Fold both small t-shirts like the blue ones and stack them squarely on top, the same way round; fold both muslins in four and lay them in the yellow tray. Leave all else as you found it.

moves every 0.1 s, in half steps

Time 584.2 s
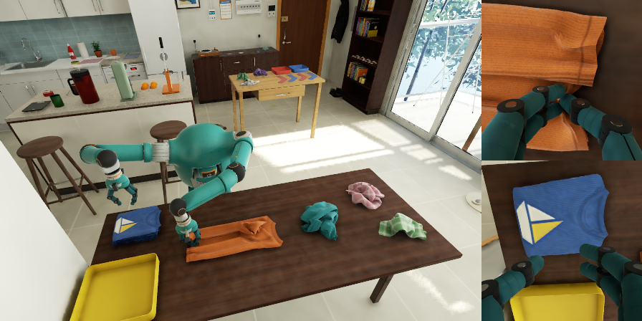C536 R364686447500600500598500521040t500471645i512528647m488528647e313653495 L434732424508600502403509479000t500506646i512496647m488494647e486671472

hold
L502480501500500504500
L506454501497500510500
L511440501496500511500
L517444502498500512500
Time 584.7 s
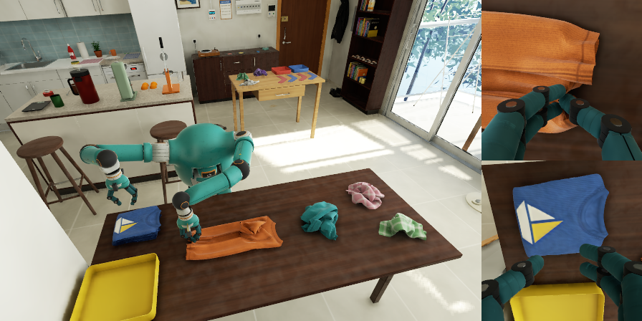C536 R364686447500600500598500521040t500471645i512528647m488528647e313653495 L436723424502600500402502480000t500506646i512496647m488494648e491667472

L520446504499500511500
L525448505499500511500
L527450506498500512500
L534452505498500512500
L537454507499500511500
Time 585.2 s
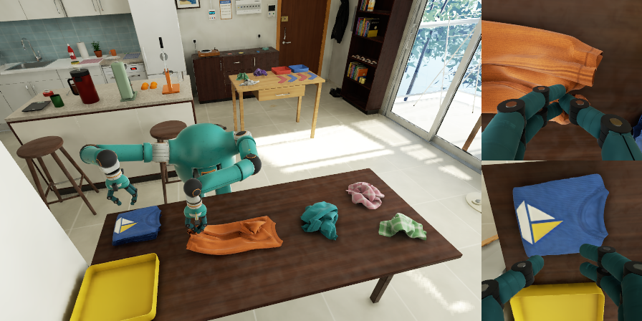C536 R364686447500600500598500521040t500471645i512528647m488528647e313653495 L443709425491600498403491480000t500506646i512496647m488494648e505661473

L541456509499500511500
L545460509499500511500
L550464509499500511500t500476485
L552468510499500511500
L553470511498500512500
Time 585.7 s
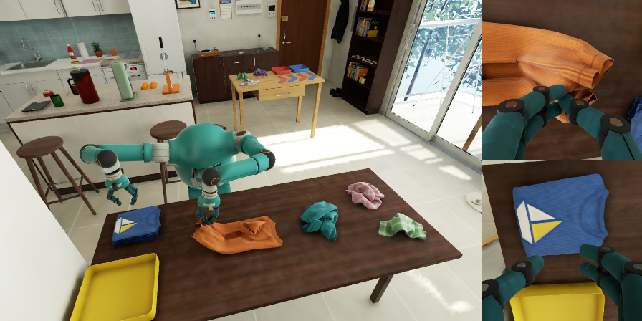C536 R364686447500600500598500521040t500471645i512528647m488528647e313653495 L456699428481598495404480480000t500505645i512496647m488494647e521659477

L558474511499500513500
L559476512499500511500
L561482513499500511500
L558484511499500511500
L537492507
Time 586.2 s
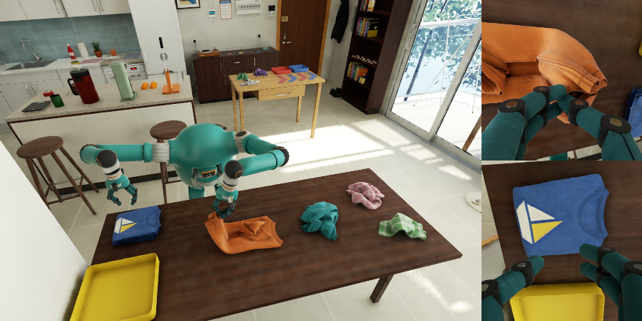C536 R364686447500600500598500521040t500471645i512528647m488528647e313653495 L471693431471595493407470480000t500505645i512497647m488494647e538660485

Le508492507
hold
hold
hold
hold
hold
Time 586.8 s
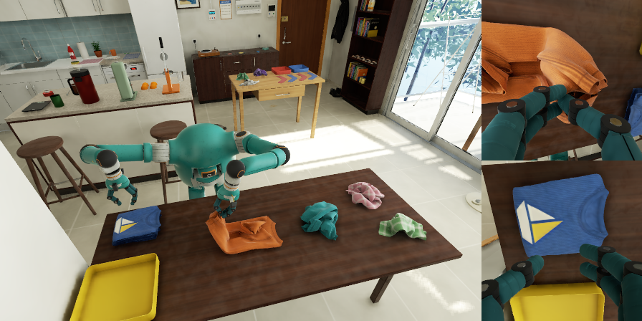C536 R364686447500600500598500521040t500471645i512528647m488528647e313653495 L471693431471595494407470480000t500505645i512497647m488494647e539659486

Lt500477486
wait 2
L519498503500500504500
L545496509498500508500
L564496512498500512500
L566500513498500512500
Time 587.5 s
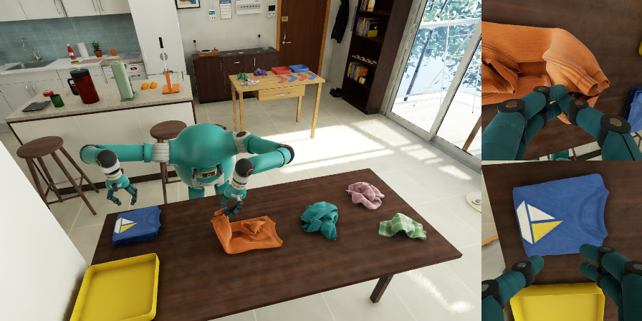C536 R364686447500600500598500521040t500471645i512528647m488528647e313653495 L479692432466594493408465480000t500504645i512497647m488494647e546661491

L564504512498500512500
L562508511499500511500
L561512513499500511500
L561518513499500511500
L559520512498500512500
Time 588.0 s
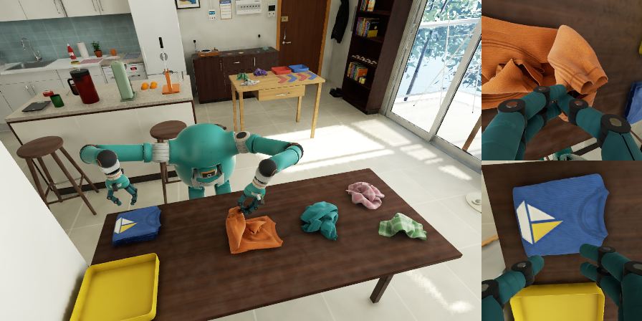C536 R364686447500600500598500521040t500471645i512528647m488528647e313653495 L496695436456589491413455481000t500504645i512497647m488494648e559665502

L555524512498500512500
L552528510499500511500
L552532510499500511500
L548534508499500511500
L545538509496500511500e521512537
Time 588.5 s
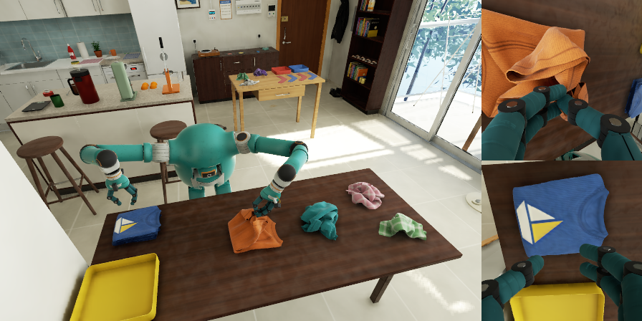C536 R364686447500600500598500521040t500471645i512528647m488528647e313653495 L510703438447584489418446482000t500504644i512497647m488494648e567671513

L539540508496500511500e519510536
L535542508499500511500
L525530505498500508500
L511514501
L502502501500500500500t500480488i500510494
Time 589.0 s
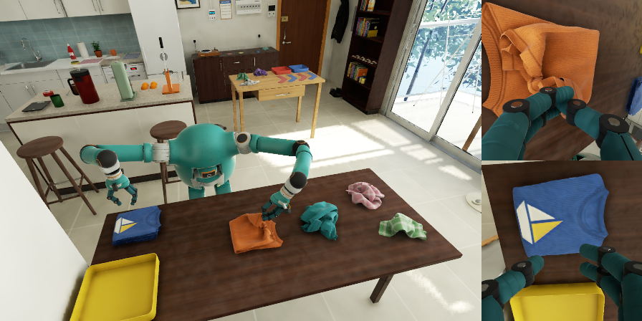C536 R364686447500600500598500521040t500471645i512528647m488528647e313653495 L518711440440579487423439484000t500501644i512505643m488493648e571673520

hold
hold
hold
Lm500522488
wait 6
L505488498501500494500t500483489i500508495m500521489
L512476500502500488500t500498497i500493501m500506495
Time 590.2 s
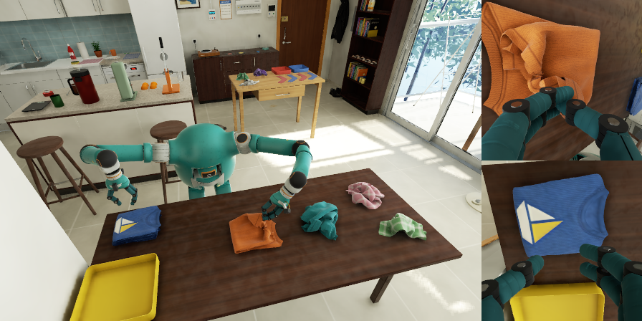C536 R364686447500600500598500521040t500471645i512528647m488528647e313653495 L518710440442580488421441483000t500501643i512505643m488493648e570673519

L514472499503500486500t500519502i500472504m500483499
L516474500503500486500t500533503i500459504m500471499
L516474500503500486500t500535504i500462504m500471499
L513474501503500486500t500527501i500475501m500479499
L504476502503500481500t500513499m500491499
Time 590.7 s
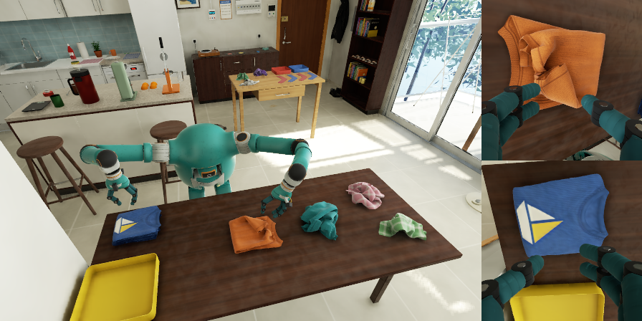C536 R364686447500600500598500521040t500471645i512528647m488528647e313653495 L522703440453588490414452482052t500534646i512466647m488465647e568669516

L494478506505500478500m500497500
L490478510505500478500t500501500
L490478510505500478500
L490480510504500477500
L490480510505500475500
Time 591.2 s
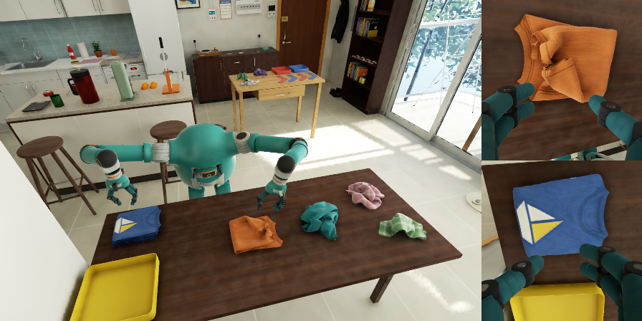C536 R364686447500600500598500521040t500471645i512528647m488528647e313653495 L520697442472596494406471480060t500539645i512462647m488462646e565664512

L490480510506500476500
L489480508504500480500
L494488503502500488500
L499496502
hold
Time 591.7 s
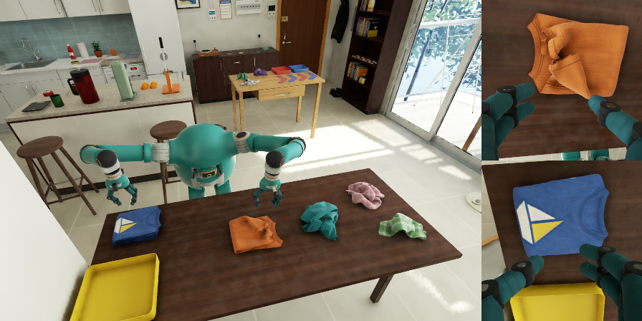C536 R364686447500600500598500521040t500471645i512528647m488528647e313653495 L519694444486599497403486479060t500539646i512462647m488462646e562661507

L500500500
L498502499501500498500t500496500i500504500m500504500
L488516498503500490500t500488500i500512500m500512500
L478532495504500480500t500488500i500512500m500512500
L473540492505502475500t500493500i500507500m500507500e472496464
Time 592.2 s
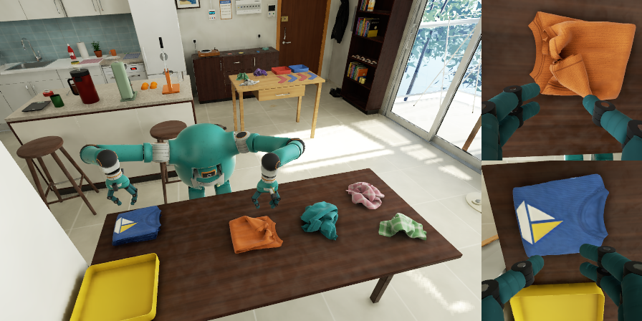C536 R364686447500600500598500521040t500471645i512528647m488528647e313653495 L517697443494600499402494479043t500530646i512470647m488470647e559661504

L473538492506502473500t500493498i500506499m500505499
L472538494506500473500t500497500i500504500m500503500e466494463
L472540494505500475500t500493499i500505499m500505499e461488463
L473538492505500475500t500487496i500510497m500511497e461484467
L474538493505500475500t500498500i500502500m500501500e456486464
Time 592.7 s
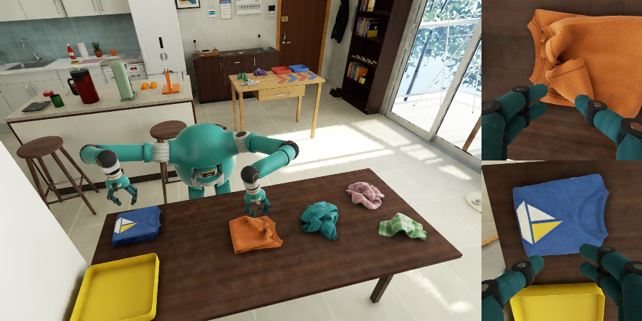C536 R364686447500600500598500521040t500471645i512528647m488528647e313653495 L510708441518598504404518480026t500521644i512478646m488477645e550659494

L473540492505500475500t500504501i500498501e451484464
L474540493505500475500m500496502e449486465
L486534497e470496479
L496530500500500496500
L502528501
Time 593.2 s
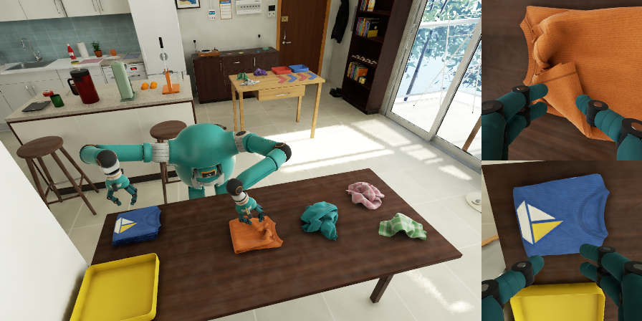C536 R364686447500600500598500521040t500471645i512528647m488528647e313653495 L505717440533594507408534481031t500524645i512477647m488476647e541657488

L502528501
L502528501
L502528501
L502528501
L502526501
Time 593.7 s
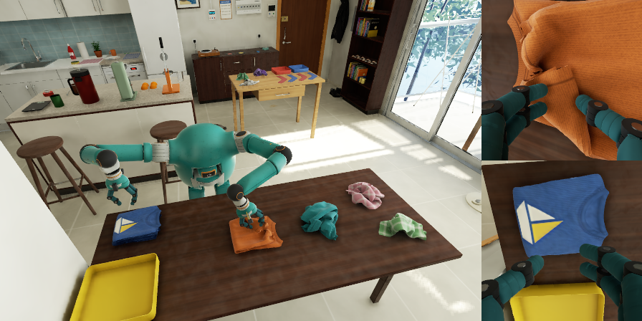C536 R364686447500600500598500521040t500471645i512528647m488528647e313653495 L506725440533594507408534481031t500524645i512477647m488476647e541661487

L502516501
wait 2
Lt500501501
Lt500497501i500504500m500504500
L498500499t500496500i500505500m500505500
L496502498t500495500i500505500m500505500
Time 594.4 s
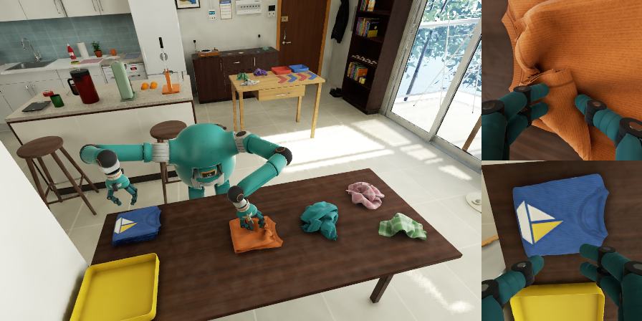C536 R364686447500600500598500521040t500471645i512528647m488528647e313653495 L506727440533594507408534481027t500523646i512479647m488479647e542662487

L496502498t500494500i500505500m500505500
L498502499t500495500i500505500m500505500
L497502501t500495500i500505500m500505500
L496502500t500494500i500505500m500505500
Lt500494500i500505500m500505500
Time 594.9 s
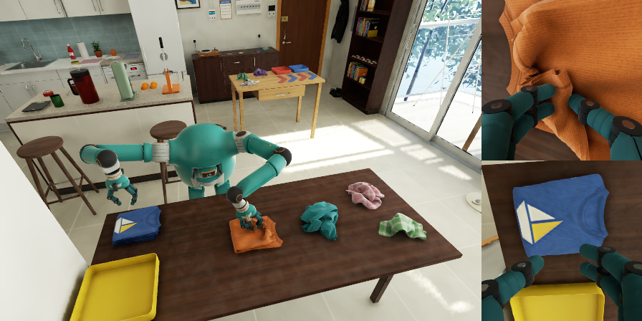C536 R364686447500600500598500521040t500471645i512528647m488528647e313653495 L505727440533594507408534481013t500516646i512485647m488485647e541662486

L496500498t500494500i500506500m500506500
L496502498t500494500i500506500m500506500
L496502500t500494500i500506500m500506500
Lt500494499i500507499m500507499
L497500501t500493499i500507499m500507499
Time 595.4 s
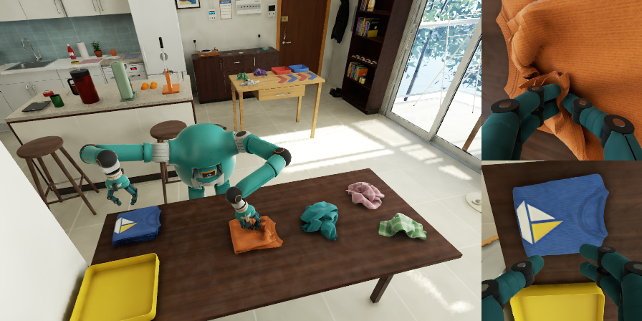C536 R364686447500600500598500521040t500471645i512528647m488528647e313653495 L504727440533594507408534481001t500509647i512491648m488490648e540662486

L498500499t500497499i500508499m500508499
Li500506499m500508499
Lt500492497i500506497m500506497
Lt500487495i500509496m500509496
Lt500483492i500512494m500511494
hold
hold
Lt500484493
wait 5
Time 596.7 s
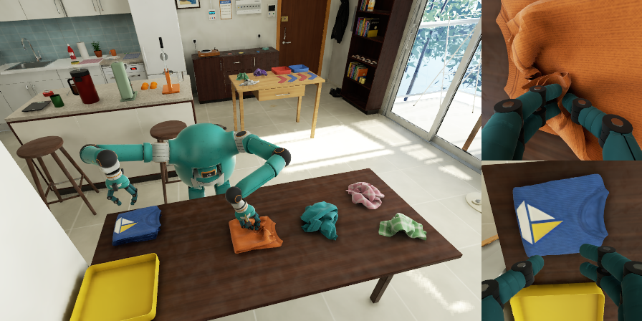C536 R364686447500600500598500521040t500471645i512528647m488528647e313653495 L504727440533594507408534481000t500509647i512492648m488492648e540662486

L503494504496492503500
L505488507492486507500
R500500500 L507484508491484509500
L507484508491484509500
L507484508489482508500
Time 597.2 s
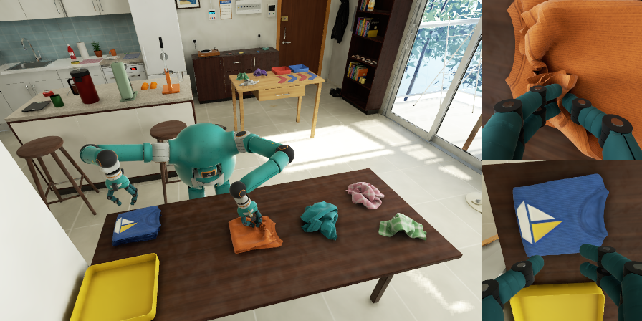C536 R364686447500600500598500521040t500471645i512528647m488528647e313653495 L505724442527596503409526467000t500509647i512492648m488492648e545661489

L507484508489482508500
L507482508492484507500
L507484508492486507500
L504492505495490504500
L502498501499496502500
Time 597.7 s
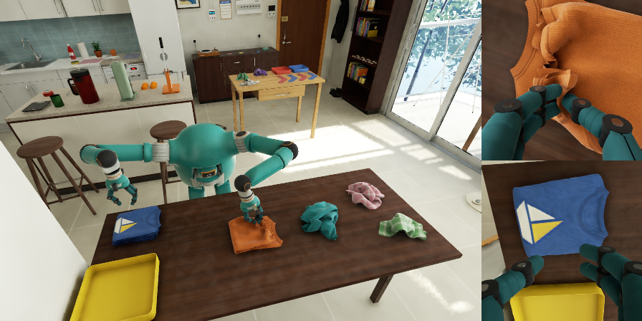C536 R364686447500600500598500521040t500471645i512528647m488528647e313653495 L507721443521598500413519454000t500509647i512492648m488492648e550659494

hold
hold
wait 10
L502500501497498501500
L506498506493490505500
L510496508486480508500
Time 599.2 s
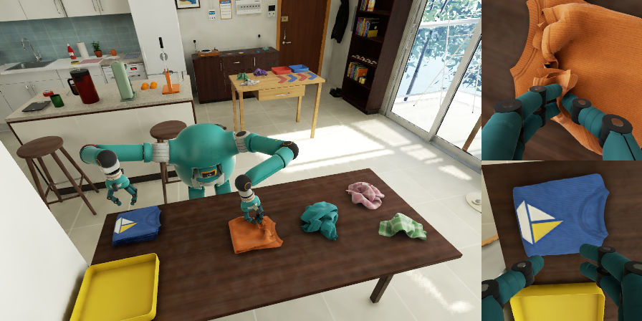C536 R364686447500600500598500521040t500471645i512528647m488528647e313653495 L507720444520598498414517451000t500509647i512492648m488492648e551659495

L512496511484474512500
L512496511483474514500
L513494509483474514500
L513494509484474512500e527492538
L512496511484474512500
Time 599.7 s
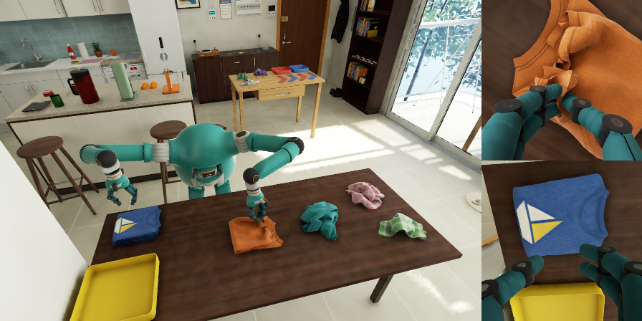C536 R364686447500600500598500521040t500471645i512528647m488528647e313653495 L510719446511599487428498431000t500509647i512493648m488492648e559658505

L510496510483474511500
L510496510483474511500
L510498510484474512500
L512502511484472512500
L514508512484468509500
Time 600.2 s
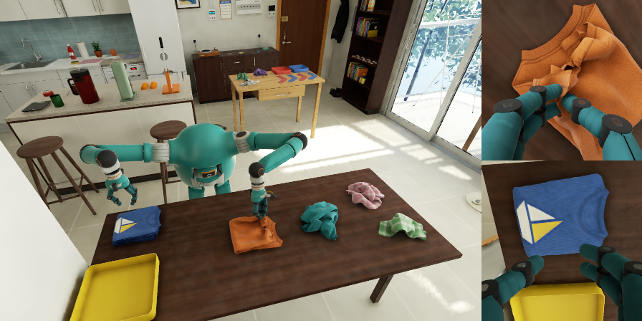C536 R364686447500600500598500521040t500471645i512528647m488528647e313653495 L513718449505596473448479417000t500508647i512493648m488492648e566658515

L513510514484468509500
L511510513484468509500
L511510513482468508500
L513510514482468508500
L513510514484468509500
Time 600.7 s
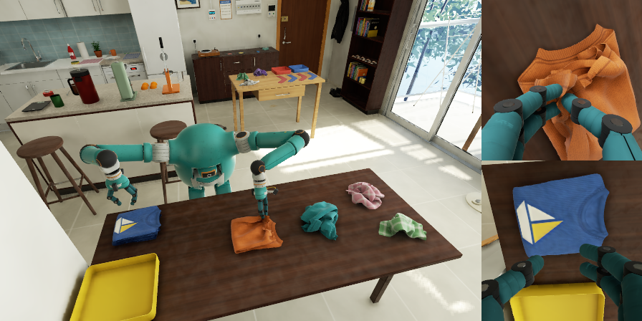C536 R364686447500600500598500521040t500471645i512528647m488528647e313653495 L516721452507591460477462410000t500508647i512493648m488492648e570660523

L511510513484468509500
L508514511484474509500
L507518508486480508500
L506520506489482508500
L506518506489482508500
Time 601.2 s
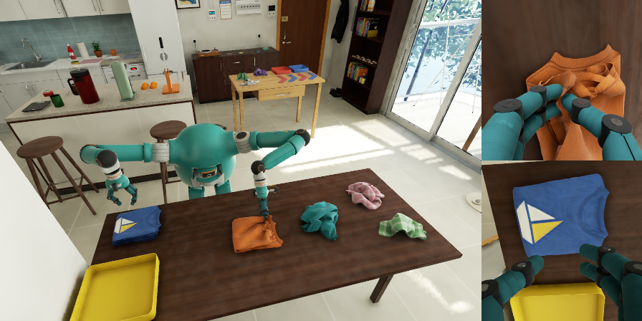C536 R364686447500600500598500521040t500471645i512528647m488528647e313653495 L519725454510586450501449414000t500508647i512493648m488493648e572662528

L504518505486482508500m500512495
L504518505487484507500
L503510504493490505500
L502504501
hold
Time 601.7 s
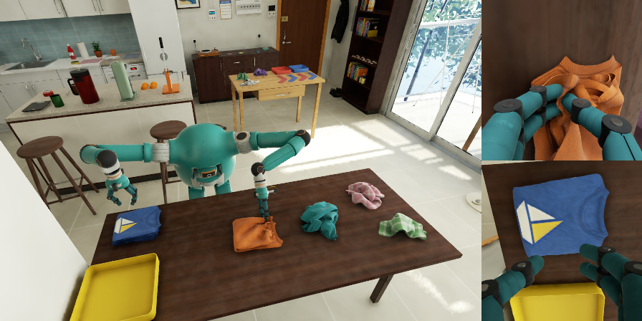C536 R364686447500600500598500521040t500471645i512528647m488528647e313653495 L520728455511582444514443419000t500508647i512493648m488493648e573664530

hold
L499500506504500500500
L496500511509500500500
L495498513511500501500e500488500
L495498513510500503500
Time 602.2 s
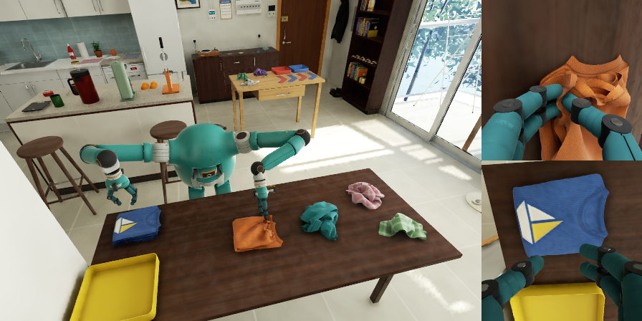C536 R364686447500600500598500521040t500471645i512528647m488528647e313653495 L519728457511585449514448416000t500508647i512493648m488493648e573663530

L497500514510500503500
L497500514511500501500
L498500512511500501500
L496500511510500503500
L498498508506500501500
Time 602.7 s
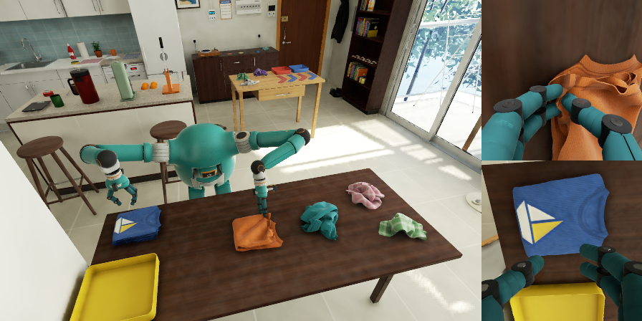C536 R364686447500600500598500521040t500471645i512528647m488528647e313653495 L518728461509590457515456412000t500508647i512493648m488493648e572662530

hold
L500500500
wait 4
L496500495
L493502492
L492500489
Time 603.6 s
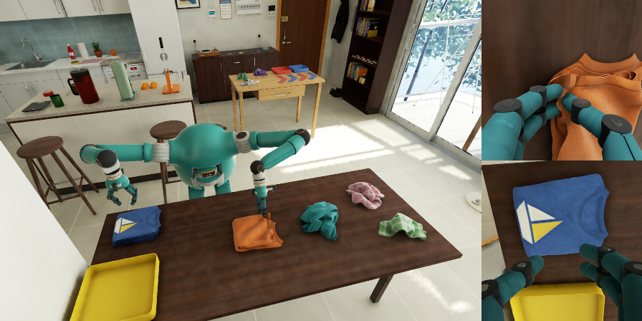C536 R364686447500600500598500521040t500471645i512528647m488528647e313653495 L517728460509590457515456411000t500508647i512493648m488492648e572662528

L493500492
L496500495
hold
hold
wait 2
L500500500504500502500
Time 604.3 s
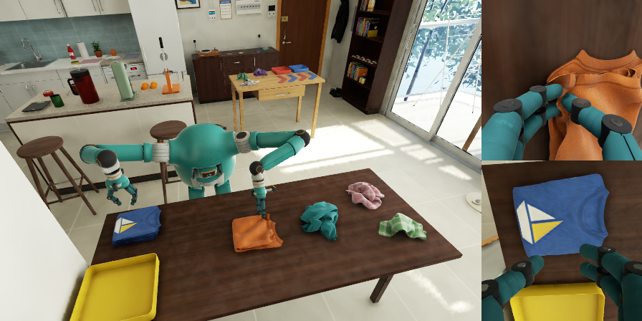C536 R364686447500600500598500521040t500471645i512528647m488528647e313653495 L516728459509590457515456411000t500508647i512493648m488492648e572662527

L500498500506500501500t500489494i500508496m500508496
L500498500506500501500t500502497i500497498m500497498
L499498502506500501500t500513499i500487499m500487499
L500498500506500501500t500516499i500484499m500485499
L500498500508500502500t500515500i500486500m500486500
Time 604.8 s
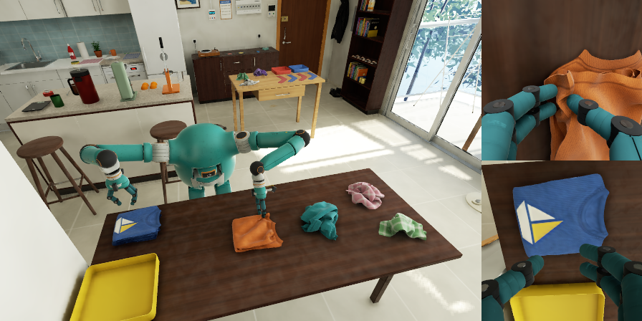C536 R364686447500600500598500521040t500471645i512528647m488528647e313653495 L516728460508592462516461409016t500518645i512484646m488484647e571662526

L500498500508500502500t500507500i500493500m500493500
L499496502508500502500
L500488504510500503500
L501478507512500502500
L501472510514500503500
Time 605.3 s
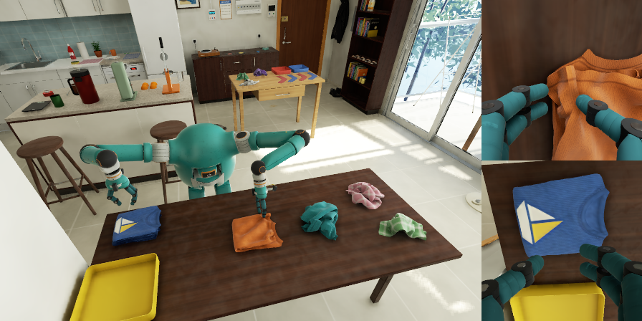C536 R364686447500600500598500521040t500471645i512528647m488528647e313653495 L516725461506595471516470406030t500525645i512477646m488477647e571661525

L501472510516500504500
L501472510517500502500
L502470508515502501500
L513462498512510502500
L526452487512516502500e496484503
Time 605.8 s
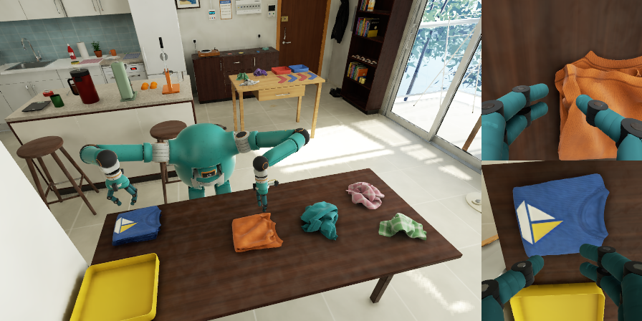C536 R364686447500600500598500521040t500471645i512528647m488528647e313653495 L517717463503599484514484402030t500525645i512477646m488477647e570658525

L532448483513520501500e494480499
L532448483512522500500e492484493
L532450483512522500500e494492490
L532450483512520500500
L531450481511520501500
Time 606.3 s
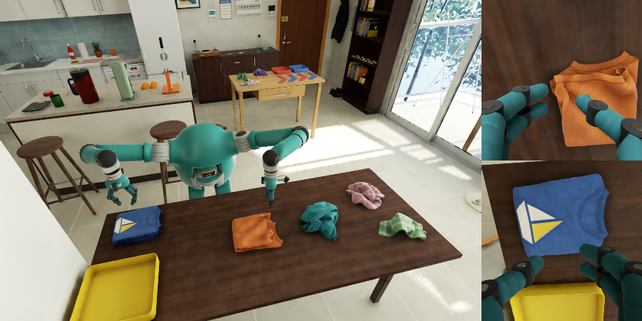C536 R364686447500600500598500521040t500471645i512528647m488528647e313653495 L526703459500600495495495400030t500525645i512477646m488477647e568655523

L528450481511518501500
L517470489507512499500
L506490497
hold
hold
hold
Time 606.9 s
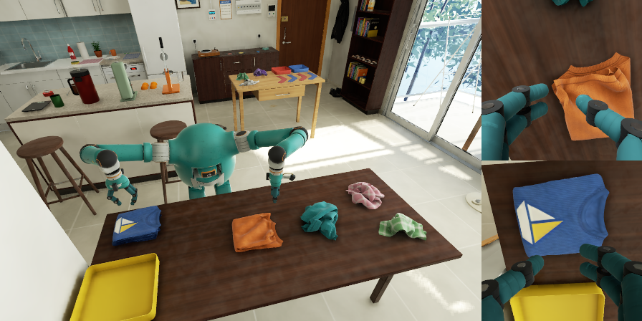C536 R364686447500600500598500521040t500471645i512528647m488528647e313653495 L530696456500600500486500401030t500525645i512477646m488477647e567653520

B500503500
B499509500
B499515500
B498521500
B498526500
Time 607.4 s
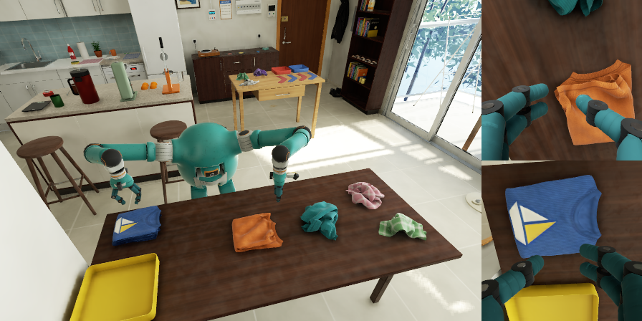C536 R369686449500600500598500521040t500471645i512528647m488528647e318653497 L535696458500600500486500401030t500525645i512477646m488477647e572653522

L502500501 B498530500
B498533500
B497535500
B497535499
B497535499
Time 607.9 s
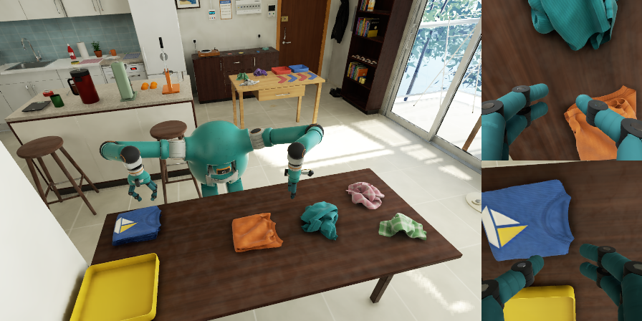C536 R386686454500600500598500521040t500471645i512528647m488528647e335653502 L553696463500600500486500401030t500525645i512477646m488477647e589653527

B497533500
B498531500
B498527500
B498523500
B499517500
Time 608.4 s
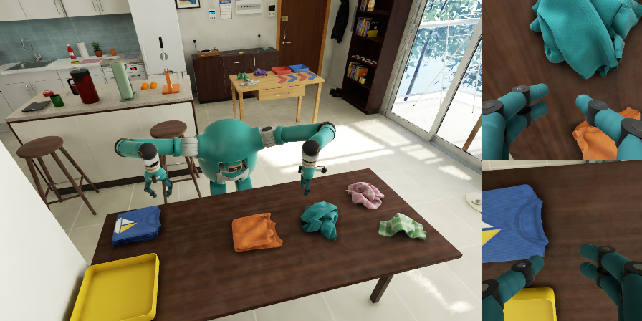C536 R402686458500600500598500521040t500471645i512528647m488528647e350653506 L568696467500600500486500401030t500525645i512477646m488477647e605653531

B499511500
hold
hold
hold
hold
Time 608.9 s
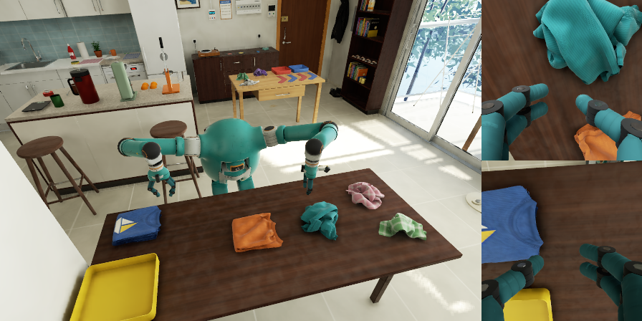C536 R404686459500600500598500521040t500471645i512528647m488528647e353653507 L570696468500600500486500401030t500525645i512477646m488477647e607653532

hold
hold
hold
R523508492500486500500t500498500i500502500m500502500 L486504492500496500500t500503500i500497500m500497500
R545514484500470500500t500489500i500511500m500511500 L472508485500494500500t500511500i500488500m500489500
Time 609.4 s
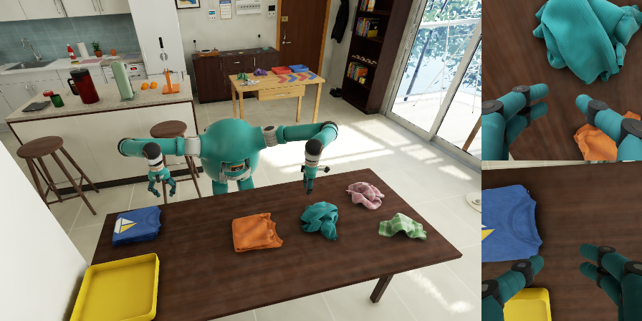C536 R406687459500600500597500524040t500471645i512528647m488528647e354652506 L569696468500600500487500401031t500525645i512477646m488477647e607653531

R555518480500464500500t500485500i500515500m500515500 L468512480500492500500t500519500i500480500m500481500
R553518479500466500500 L468510480500492500500m500483500
R552518481500466500500 L468510480500492500500
R555516480498466499500 L468510480500492500500
R555518480498466499500 L467510482500492500500
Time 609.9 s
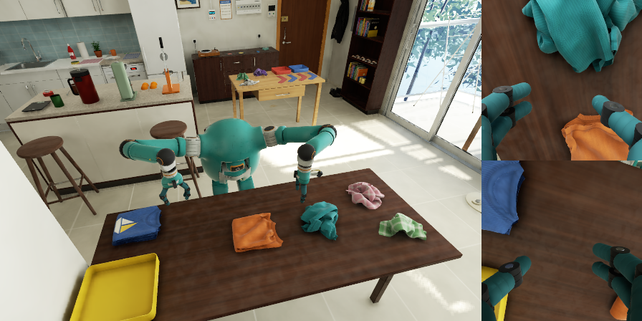C536 R420691453500600500584500554069t500456645i512542647m488542647e362649495 L561699462500600500494500400068t500543645i512458646m488458647e603654523

R555518480500466500500 L467510482500494500500
R552518481500464500500 L468510480500494500500
R552516481500464500500e536488467 L468510480500492500500
R554516482499466497500 L467510482500492500500
R554516482499466497500 L467510482497492501500
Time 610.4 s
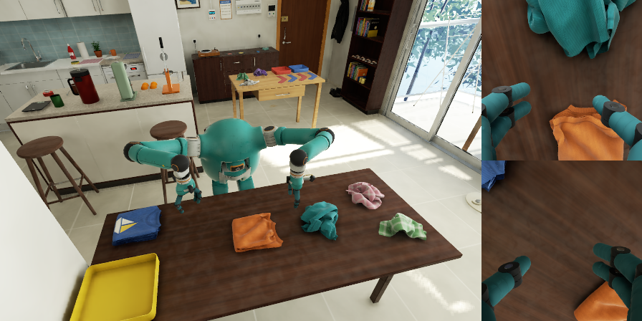C536 R435696448500600500562500578069t500456645i512543647m488543647e371647486 L552702457500600501501501400069t500544645i512457646m488457647e597655515

R552518481500466500500 L468510480498492499500
R555518480500466500500 L468510480500492500500
R555518480500466500500 L468510480500492500500e475496475
R552518481498464499500 L467510482500492500500
R552518481498464499500 L467508482499492502500
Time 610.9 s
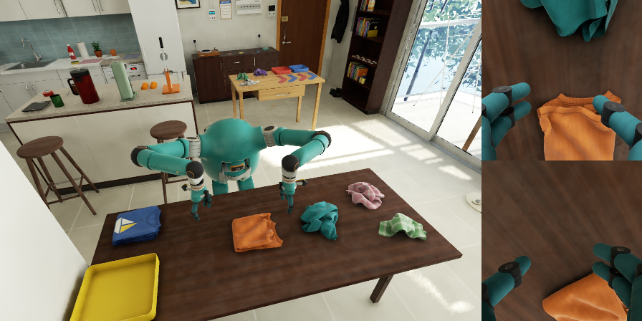C536 R449701443500600500533500594069t500456645i512543647m488543647e383647476 L543704452500600500509500400069t500544645i512457646m488457647e591655508

R554518482500466500500e547502473 L467510482499494502500
R554518482500466500500e548502474 L468510480500494500500
R554516482498466499500e548506476 L468510480500492500500
R552518481498466499500e548510476 L465508481498492499500
R552518481500466500500e551508478 L467510482498492499500
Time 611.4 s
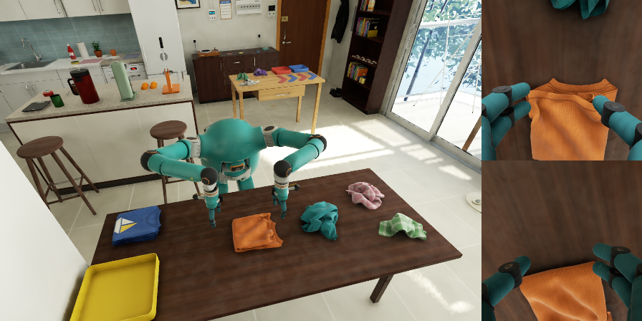C536 R464706438500600500502500600069t500456645i512543647m488543647e396649469 L534707447500600500516500401069t500544645i512457646m488457647e584656502

R554516482500466500500e550512480 L468510480500492500500
R554520482500468500500e549516481 L469514481500492500500
R551524487498480499500e545514484 L472518485
R548526492498492499500 L477524487
R546530496 L481530489
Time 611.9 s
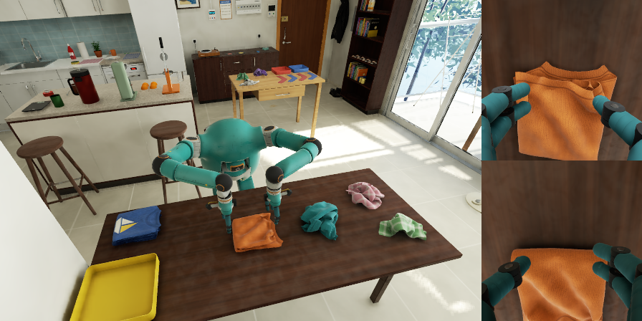C536 R478711434500600500479500598069t500456645i512543647m488543647e410653464 L526711442500600500521500402069t500544645i512457646m488457647e577657497

R546532496 L481532489
R546530496 L481532489
R543528496 L482528490
R527518497 L489518494
R510506499
